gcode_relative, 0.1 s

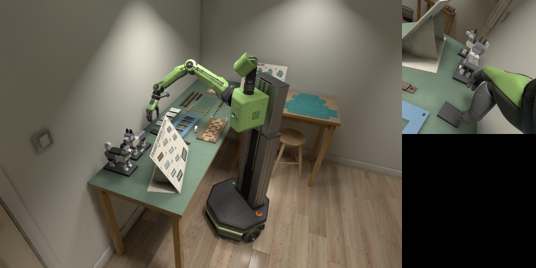R 522 -456 138, -1 5 -100, 83 55 2, 64, tips 15 7 124, 24 86 125, 6 86 125, -10 40 66. Base. Camera 919 1078 1072, -38 -73 -57, -89 45 2

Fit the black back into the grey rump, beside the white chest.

G91 G1 X0.1 Y-0.4 Z-8.9 A0.0 B0.0 C0.0 S64.1
